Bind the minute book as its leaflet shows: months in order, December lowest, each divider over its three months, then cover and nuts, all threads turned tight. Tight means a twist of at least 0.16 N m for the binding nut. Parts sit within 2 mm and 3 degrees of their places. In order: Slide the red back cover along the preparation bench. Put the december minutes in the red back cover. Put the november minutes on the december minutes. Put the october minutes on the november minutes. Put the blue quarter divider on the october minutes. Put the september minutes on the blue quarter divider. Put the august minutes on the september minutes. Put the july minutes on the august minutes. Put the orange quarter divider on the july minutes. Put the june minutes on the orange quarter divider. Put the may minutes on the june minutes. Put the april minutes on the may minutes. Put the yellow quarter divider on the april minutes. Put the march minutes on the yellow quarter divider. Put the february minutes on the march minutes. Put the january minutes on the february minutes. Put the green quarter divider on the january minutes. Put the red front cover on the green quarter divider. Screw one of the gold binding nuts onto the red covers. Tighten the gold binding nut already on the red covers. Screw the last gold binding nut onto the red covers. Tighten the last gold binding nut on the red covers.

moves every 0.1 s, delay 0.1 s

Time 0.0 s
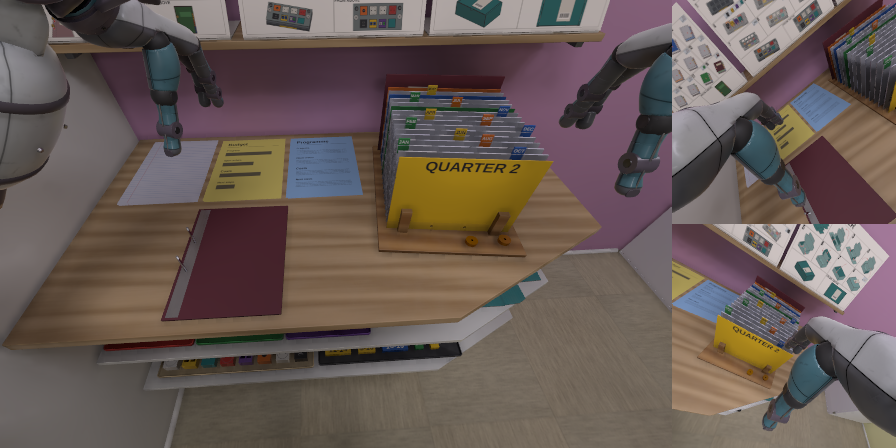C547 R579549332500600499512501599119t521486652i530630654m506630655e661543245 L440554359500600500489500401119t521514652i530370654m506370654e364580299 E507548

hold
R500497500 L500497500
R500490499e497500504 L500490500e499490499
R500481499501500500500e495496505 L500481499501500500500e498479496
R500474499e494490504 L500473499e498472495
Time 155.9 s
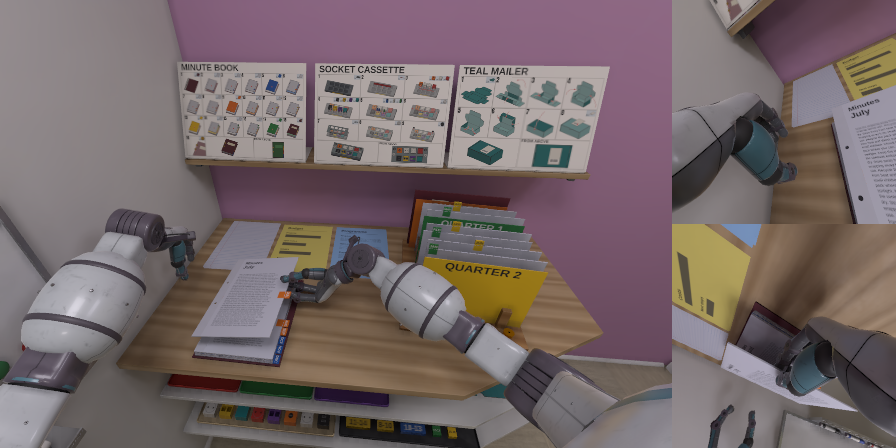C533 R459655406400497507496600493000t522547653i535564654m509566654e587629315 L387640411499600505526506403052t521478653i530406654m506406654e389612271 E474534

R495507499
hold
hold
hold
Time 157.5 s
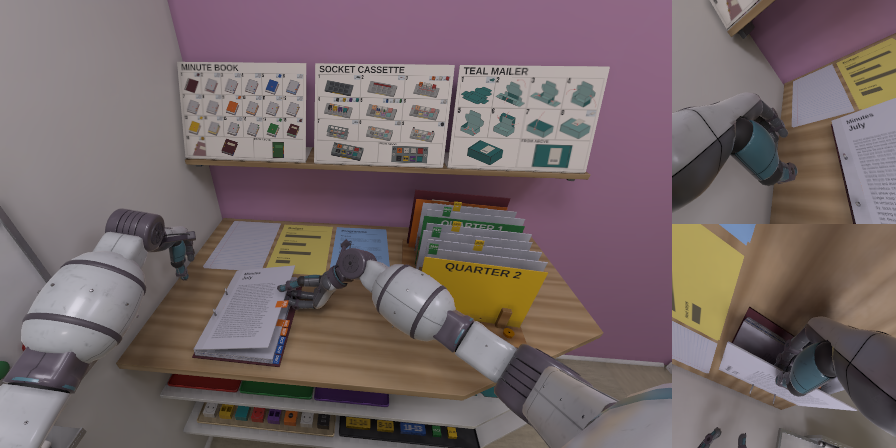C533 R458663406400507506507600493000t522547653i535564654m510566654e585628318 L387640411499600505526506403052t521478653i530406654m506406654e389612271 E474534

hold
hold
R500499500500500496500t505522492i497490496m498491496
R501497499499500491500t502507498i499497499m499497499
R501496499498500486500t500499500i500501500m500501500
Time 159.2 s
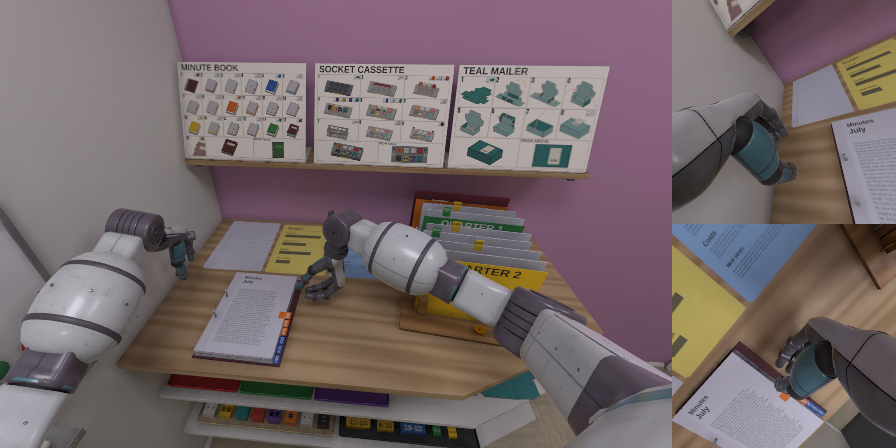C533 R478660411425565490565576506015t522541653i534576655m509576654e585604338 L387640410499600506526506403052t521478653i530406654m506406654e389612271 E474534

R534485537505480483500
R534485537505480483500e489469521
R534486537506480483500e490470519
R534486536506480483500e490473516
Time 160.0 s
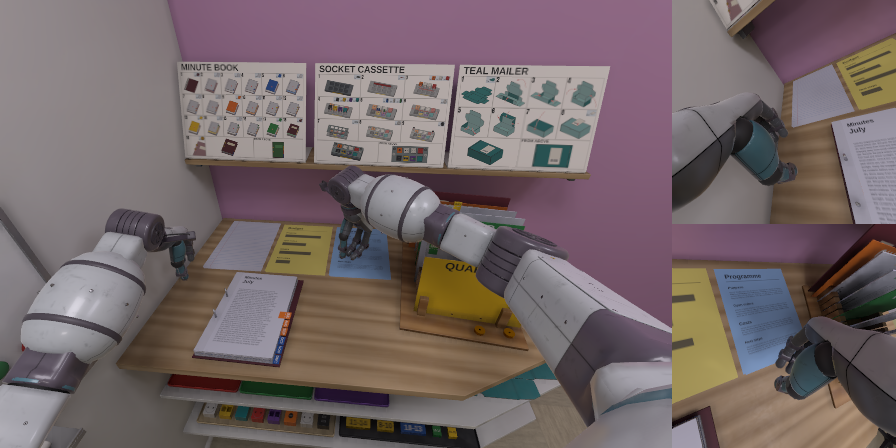C533 R512648442481594472573533561014t522541653i534576655m509575654e577582352 L387640410499600506526506403052t521478653i530406654m506406654e389612271 E474534

R534488534506480483500e497482507
R534488534507480483500
R534487535507480483500
R534489534506480483500
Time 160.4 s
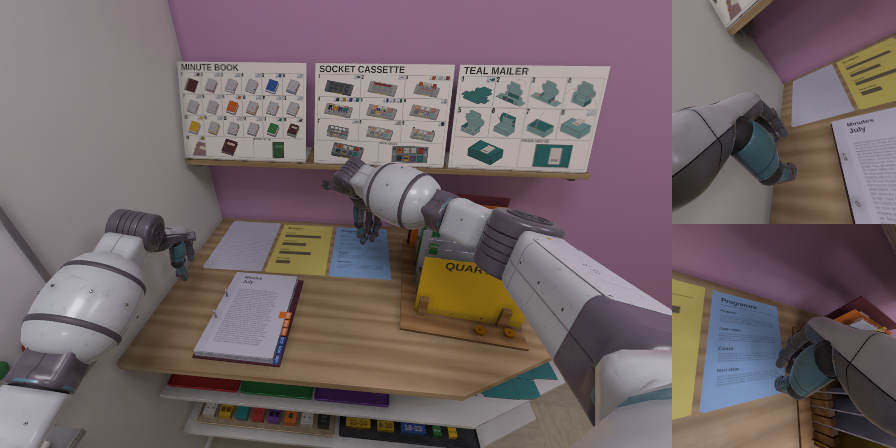C533 R527643457512597478557511581014t522541653i534576655m509575654e575575354 L387640411499600506526506403052t521478653i530406654m506406654e389612271 E474534

R533490534506480484500
R534489534507479484500
R534490533507480484500e512490500
R533491528506482485500e514491499
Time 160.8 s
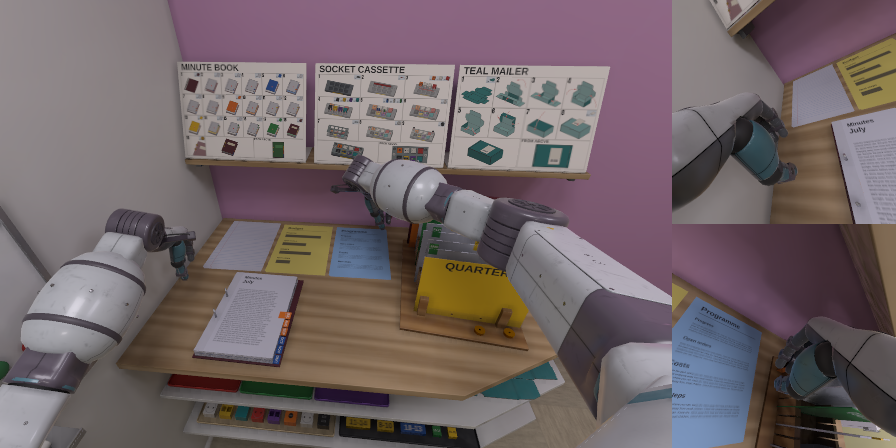C533 R543638472538592493532494595014t522541653i534576655m509575654e578571355 L387640410499600506526506403052t521478653i530406654m506406654e389612270 E474534

R532493523505484487500e515494497
R527494517504488491500e516496495
R520497510503492495500
R511501504502496497500
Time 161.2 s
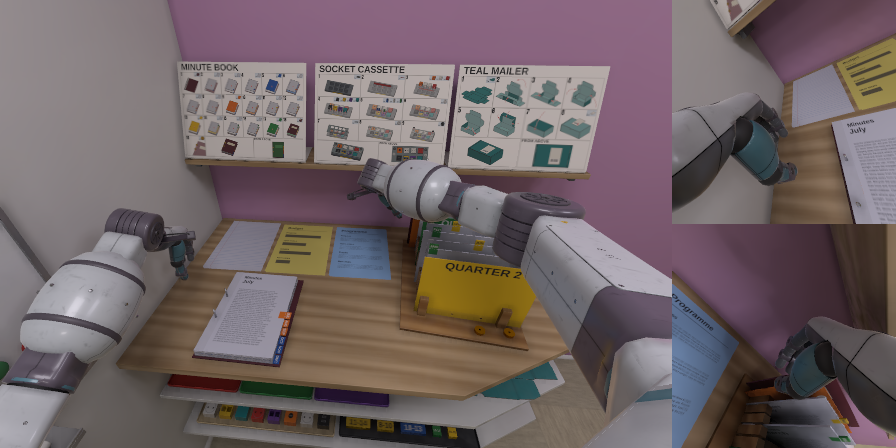C533 R554635479551586504515486598014t522541653i534576655m509575654e583569354 L387640411499600506526506403052t521478653i530406654m506406654e389612271 E474534

hold
R499499501
hold
hold
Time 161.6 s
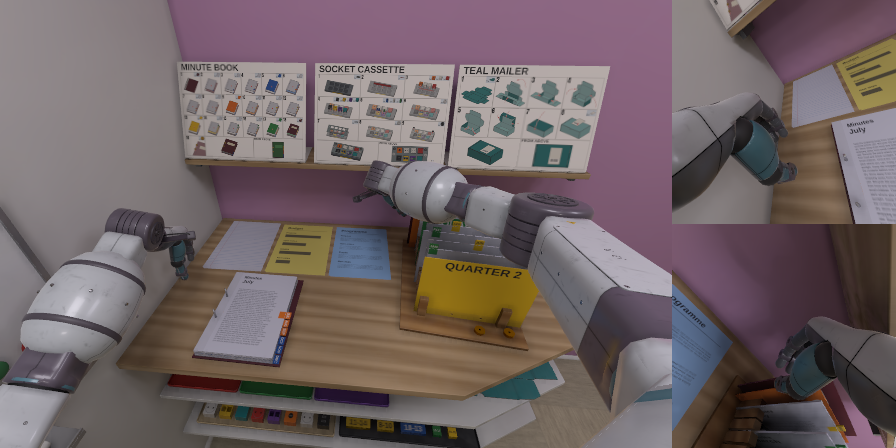C533 R556635480552585507512485598014t522541653i534576655m509575654e584569354 L387640410499600506526506403052t521478653i530406654m506406654e389612270 E474534

hold
R504499499500500501500t500498500i500501500m500502500
R509499497
R513500496
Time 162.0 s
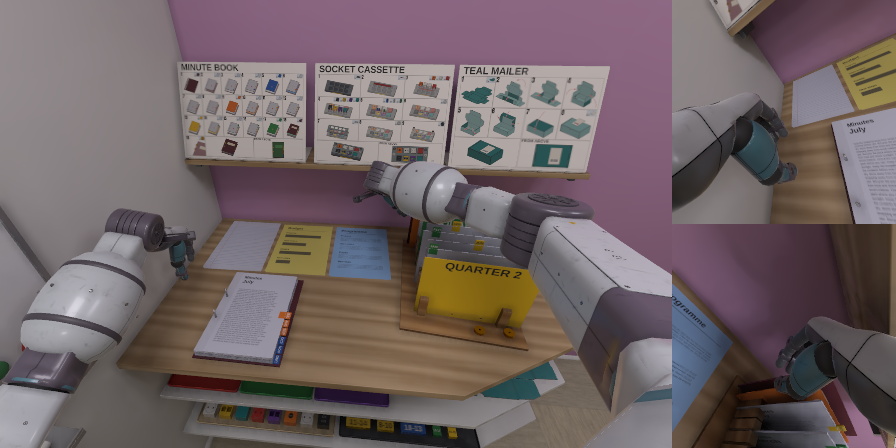C533 R558635479552585507512485598017t522540653i534576655m509577654e586569353 L387640410499600506526506403052t521478653i530406654m506406654e389612270 E474534

R515500497i500501500
R516500497
R516500497
R514501497
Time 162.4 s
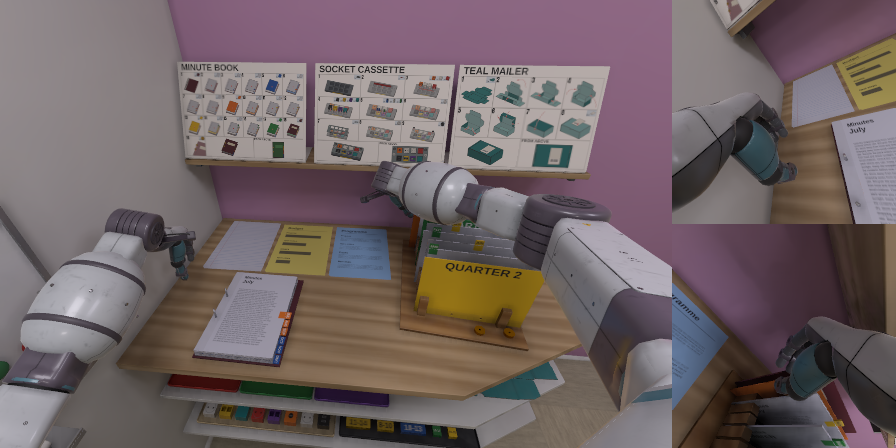C533 R564635478551586507512485598018t522539653i534577655m509577654e591569351 L387640410499600506526506403052t521478653i530406654m506406654e389612270 E474534

R512501497m499500501
R508500498
R503500499m499500501
hold
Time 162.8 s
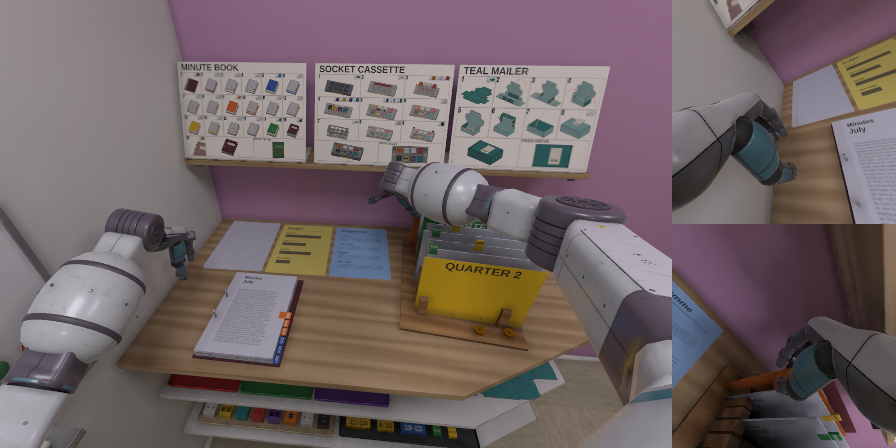C533 R567635477551586507512485598018t522539653i534577655m509577655e594569350 L387640410499600506526506403052t521478653i530406654m506406654e389612271 E474534

hold
hold
Rt500502500i500498500m501497500
Rt500506500i500495500m501494500
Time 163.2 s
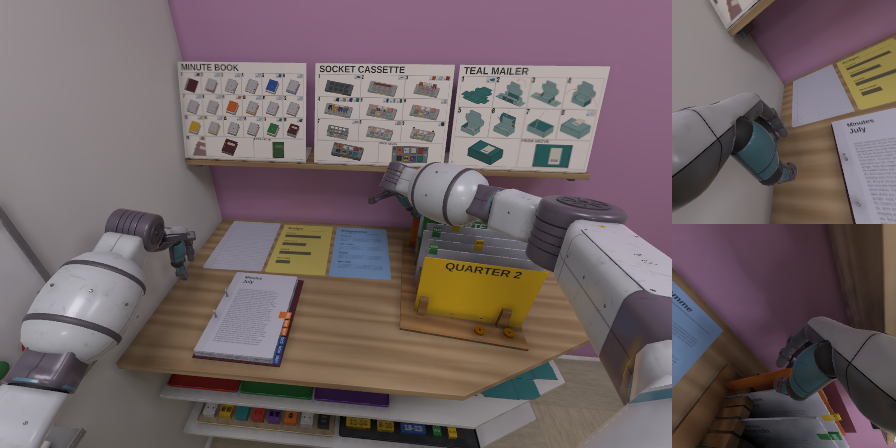C533 R567635477551585507512485598017t522539653i534577655m509577655e594569350 L387640410499600505526506403052t521478653i530406654m506406654e389612271 E474534

Ri500495500m500494499
Rt500505500i500495500m500494499
Rt500505500i500494500m500494500
Rt500505500i500494500m500495500
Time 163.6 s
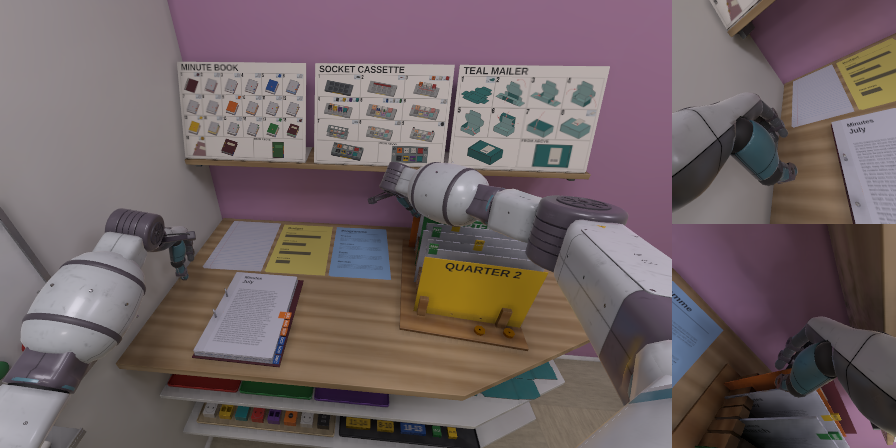C533 R567635477551586506512485598005t522545653i534571655m509570655e594569350 L387640410499600506526506403052t521478653i530406654m506406654e389612271 E474534

Rt500505500i500494500m500501500
Rt500501499i500499499m500498499
Rt500504498i499498499m500496498
Rt500507497i499497498m499494498
